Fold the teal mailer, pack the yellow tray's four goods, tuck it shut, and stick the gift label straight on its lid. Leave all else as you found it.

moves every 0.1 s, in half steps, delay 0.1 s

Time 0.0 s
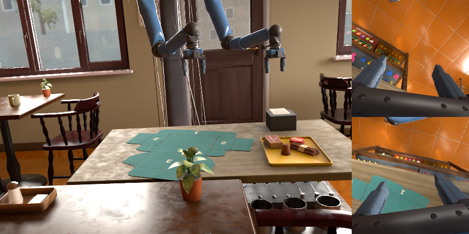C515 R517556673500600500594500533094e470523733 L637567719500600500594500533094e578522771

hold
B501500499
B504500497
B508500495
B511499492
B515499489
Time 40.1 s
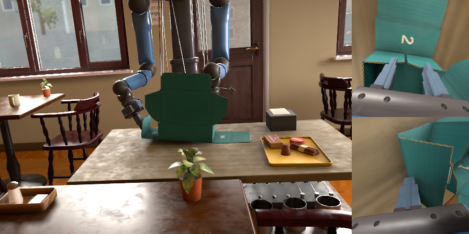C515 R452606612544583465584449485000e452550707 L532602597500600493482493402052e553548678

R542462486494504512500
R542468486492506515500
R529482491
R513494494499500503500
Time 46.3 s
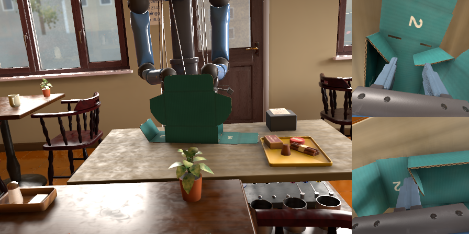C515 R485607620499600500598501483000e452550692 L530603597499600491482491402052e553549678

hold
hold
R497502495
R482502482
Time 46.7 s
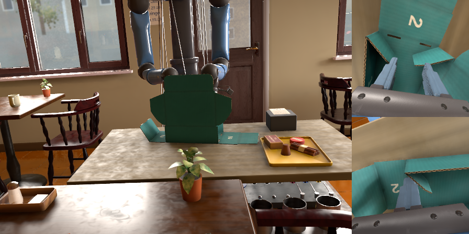C515 R486607621500600500598500483000e452550693 L530603597499600490482490402052e553549679

R467502469
R453502471
R441502484
R426498502499500498500
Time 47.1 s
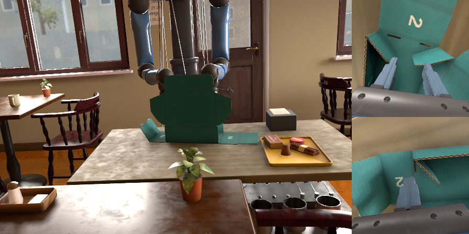C515 R478607617500600500598500483000e451550692 L530603597499599490482490402052e553549679

R414492515496500495500
R409482510491500486500
R411472499487502477500
R412466491484502476500
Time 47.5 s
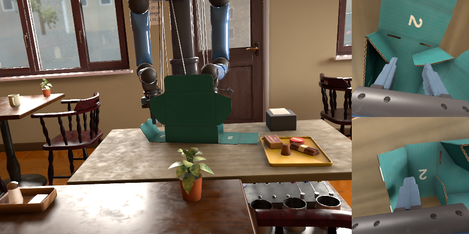C515 R459603619509599495598490483000e449550701 L530603597499599490483490402052e553549679

R413468491484502476500
R420480485482504471500
R431494480480504467500
R452510479480506472500
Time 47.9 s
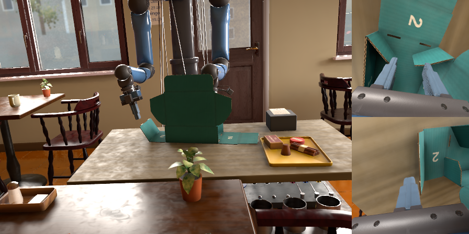C515 R441597617530594481593467483000e450550701 L530603597499599490483490402052e553549679

R473520480483506479500
R489516487492504488500
hold
hold
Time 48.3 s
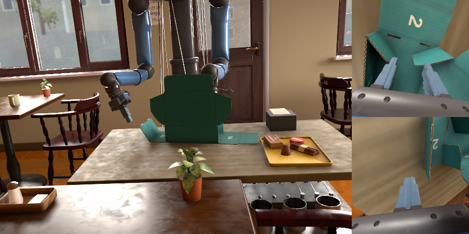C515 R435600614542586471587453485000e450550700 L530603597499599490483490402052e553549679

hold
hold
R503502496
hold
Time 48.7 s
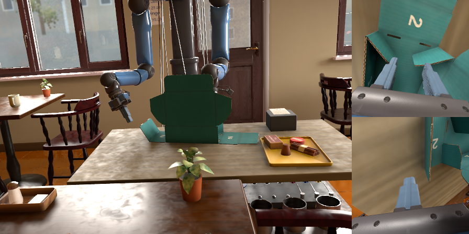C515 R435600614542586471587453484000e450550701 L530603597499599490483490402052e553549679

hold
hold
L503516501
L504510500503502501496
L506510499
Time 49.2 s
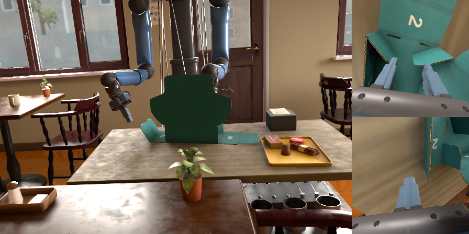C515 R436600614542586471587453484000e450550701 L530603597499599490482490402052e553549679

L508510498504504500491
L510510497506506499500
L510510497506508499492
R501502497 L513510498504508498500
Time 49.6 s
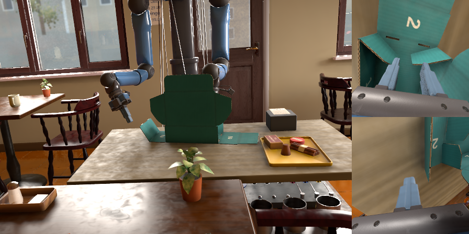C515 R436600614542586472587453484000e450550701 L531603596498600491478491403039e553549678

L513510498504510498495
L513510496502512499500
L513510496500514500496
L515510495501516502500
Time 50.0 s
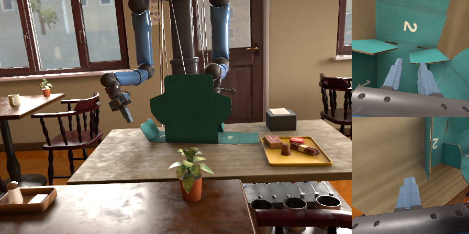C515 R436600614542586472587453484000e450550700 L534603595498600492470491405029e553549678

L515510495503516501500
L513510494502516499500
L509510496500514500500
L507508497500510500500
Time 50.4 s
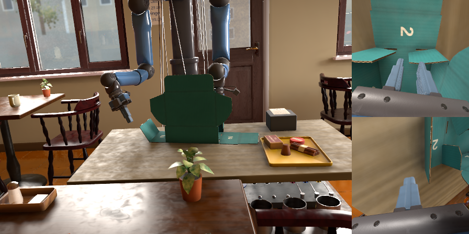C515 R436600614542586472587453484000e450550700 L536603594497600492458491409029e554549677

L505508497502506499500
hold
L502510499
hold
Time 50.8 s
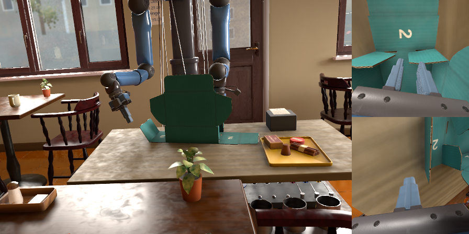C515 R436600614542586472587453484000e450550700 L537603594496600492455491411029e554548677

hold
R514492506499484507540 L502510499502500499495
R528480517498468514540 L502510499502500499490
R543472526496454520540 L500508496
R556470529494442525540 L499508494503500501486
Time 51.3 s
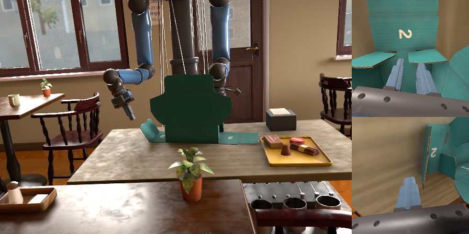C515 R441596618539590479592462505000e451550703 L537603594497600492455491411019e554548677

R564476523493436528540 L498510496
R568484516493436528540 L499510498502500499496
R571492506495438527527 L497510495
R575498499495438527500 L498510496
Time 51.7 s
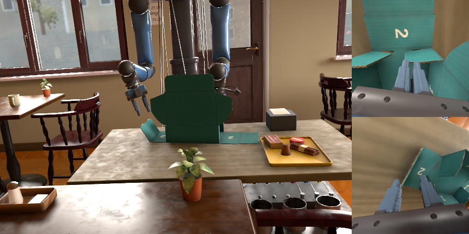C515 R456592622526596490585483550052e450550706 L537603593497600492455491411009e553548676

R578500496495438527500 L497508495
R577500494495438527500 L497508495501500502491
R577500494495438527500 L497508495
R575500495494440525500 L499510498
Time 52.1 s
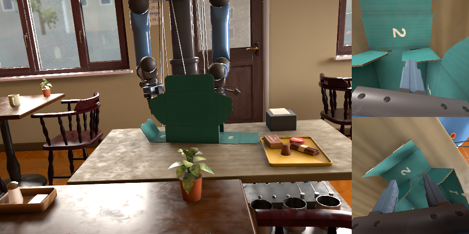C515 R473592621508600494553501585052e449550700 L536603592496600492455491411000e553548675

R563500497494450520500 L498510496
R547500495496462515500
R524500495499480507500 L497510495
hold
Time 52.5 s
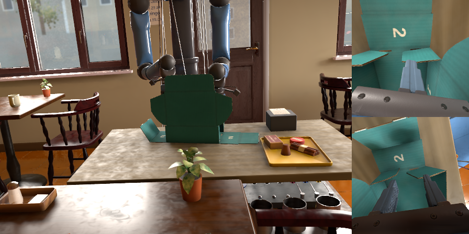C515 R484592621497600491525509596052e451550696 L536603591496600492455491411000e553548674

L499510498
hold
hold
R501500497
hold
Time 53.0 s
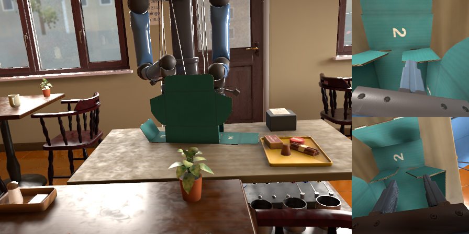C515 R484592621498600492526509596052e451550696 L536603591496600492455491411000e553548674

R499498498
hold
hold
hold
R502514504
